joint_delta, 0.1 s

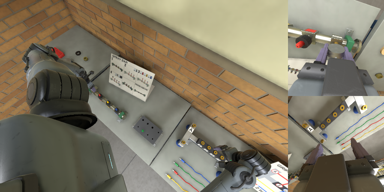R joints 24 -4 -9 76 -3 -101 12, 562 -151 311, 0 0 -100, 0 -100 0, 94. L joints -54 61 -11 60 -21 11 -94, -53 674 113, 0 0 -100, -51 86 0, 49. Torso joints 786. Base. Camera 183 55 1045, 15 37 -91, 92 -38 0

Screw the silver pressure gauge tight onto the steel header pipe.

L501504491501507502482518 B500500500
